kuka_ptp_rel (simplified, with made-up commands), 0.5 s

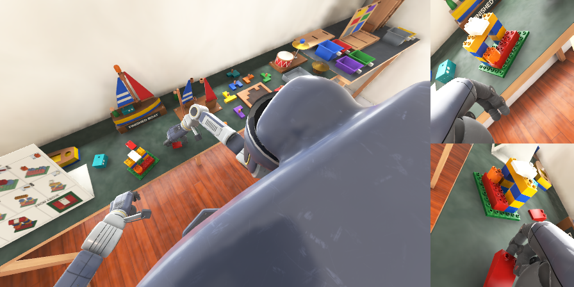R joints 53 25 -52 67 63 -68 -77, 495 -205 17, 7 12 -99, 50 86 14, 27, tips 16 18 108, 16 75 107, 6 44 70, -10 40 62, -21 40 56. L joints 67 48 -129 107 7 -49 53, 379 98 44, 0 0 -100, -91 42 0, 42, tips 15 -18 124, 24 -75 125, 6 -76 125, -10 -41 66, -21 -39 60. Torso joints 631. Base. Camera 79 -49 725, 34 -37 -87, -73 -68 0

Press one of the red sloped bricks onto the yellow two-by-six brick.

R: PTP_REL {A1 -9.83, A2 -3.17, A3 -2.54, A4 18.07, A5 -28.50, A6 8.24, A7 51.07}
R: GRIP(11.4)
R: SET_thumb({thumb_x 0.1, thumb_y 1.1, thumb_z -0.7})
R: SET_middle({middle_x 0.0, middle_y 0.1, middle_z -4.4})
R: SET_ring({ring_x 0.1, ring_y 0.9, ring_z -3.8})
R: SET_little({little_x -0.6, little_y 0.5, little_z -3.0})
L: PTP_REL {A1 -0.07, A2 -0.03, A3 0.05, A4 -0.06, A5 0.03, A6 -0.01, A7 -0.02}
L: GRIP(42.4)
